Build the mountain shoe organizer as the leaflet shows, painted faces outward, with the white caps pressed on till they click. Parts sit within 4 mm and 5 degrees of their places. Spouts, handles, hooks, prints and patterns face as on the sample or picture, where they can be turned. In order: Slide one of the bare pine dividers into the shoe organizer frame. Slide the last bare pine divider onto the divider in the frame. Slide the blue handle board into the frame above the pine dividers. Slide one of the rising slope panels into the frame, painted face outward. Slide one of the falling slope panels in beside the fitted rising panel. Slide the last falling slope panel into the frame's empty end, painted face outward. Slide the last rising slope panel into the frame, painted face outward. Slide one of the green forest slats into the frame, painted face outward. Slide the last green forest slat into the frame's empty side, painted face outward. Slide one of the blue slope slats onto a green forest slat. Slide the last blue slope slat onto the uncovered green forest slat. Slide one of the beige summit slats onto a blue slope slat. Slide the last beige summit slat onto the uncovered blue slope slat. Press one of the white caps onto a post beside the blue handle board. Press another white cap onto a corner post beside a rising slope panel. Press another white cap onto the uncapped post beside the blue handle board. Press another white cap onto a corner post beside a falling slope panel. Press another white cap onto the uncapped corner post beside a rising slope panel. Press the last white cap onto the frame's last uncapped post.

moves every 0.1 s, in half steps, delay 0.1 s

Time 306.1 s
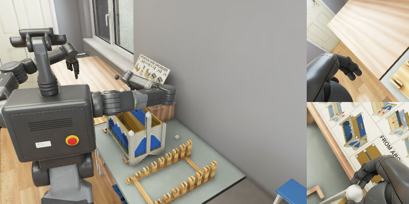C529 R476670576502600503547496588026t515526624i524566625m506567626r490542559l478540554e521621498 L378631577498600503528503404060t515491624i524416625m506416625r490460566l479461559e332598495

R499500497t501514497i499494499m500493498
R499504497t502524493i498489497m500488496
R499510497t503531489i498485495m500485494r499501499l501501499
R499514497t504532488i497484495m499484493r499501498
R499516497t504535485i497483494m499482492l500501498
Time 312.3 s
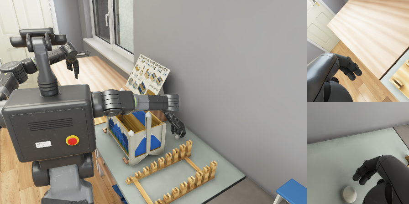C529 R549721543500600500588500453041t515519624i523574625m506575625r490540566l479539559e525629488 L378631577498600503528503404060t515491624i524416625m506416625r490460566l479461559e332598495

R498518496t500502500i500495500m500495500
R499508497t500503500m500497500
R498504496t500501499m500498499
Rt501507498i500498499m500498498r500500497l500501498
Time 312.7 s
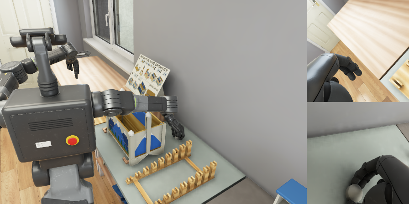C529 R549725542500600500588500453028t515524624i524567625m506568625r490540566l479539559e523632489 L378631577498600503528503404060t515491624i524416625m506416625r490460566l479461559e332598495

Rt501508498i500498499m500498499l501500497
Ri499497499m500496499r500500497l501501497
R498498499i499496499r500500497l501501498
Rr500500497l500500498
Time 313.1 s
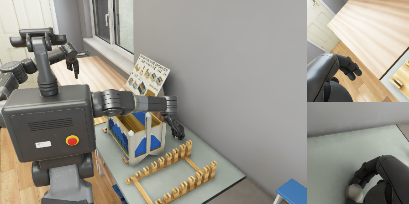C529 R549726542500600500588500453026t515526624i524567625m506568625r490540563l479539557e523632489 L378631577498600503528503404060t515491624i524416625m506416625r490460566l479461559e332598495

Rr500500497l500500498
Rr500500497l500500498
hold
Rr500501497l500501498
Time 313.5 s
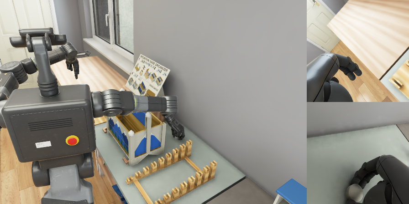C529 R549726542500600499588500453026t515526624i523567625m506567625r490540559l479540554e523632489 L378631577498600503528503404060t515491624i524416625m506416625r490460566l479461559e332598495

hold
hold
R499486497r499501499l500501499
R498470496
